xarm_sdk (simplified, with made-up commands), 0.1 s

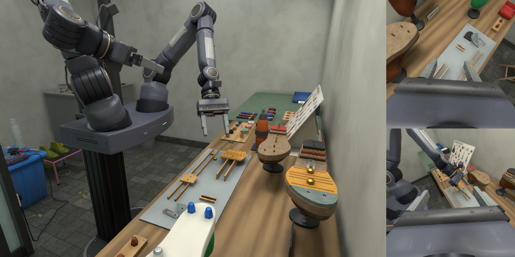R 317 -221 1203, 35 85 -41, 90 -42 -11, 110. L 468 -60 967, 35 -54 -77, -84 -55 0, 66. Base. Camera 728 -788 1249, -41 85 -33, 90 43 -2
right.set_servo_cartesian([316.9, -221.2, 1202.8, -164.8, -65.1, 51.0])
right.set_gripper_position(850)
left.set_servo_cartesian([468.0, -60.0, 967.1, 179.9, -39.7, -56.8])
left.set_gripper_position(514)
base.move(0.0, 0.0, 0.0)

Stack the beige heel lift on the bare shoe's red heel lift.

right.set_servo_cartesian([317.0, -220.9, 1202.8, -165.0, -65.1, 51.1])
left.set_servo_cartesian([442.6, -82.7, 937.5, 179.7, -39.1, -66.2])
base.move(-0.1, -0.1, 0.0)
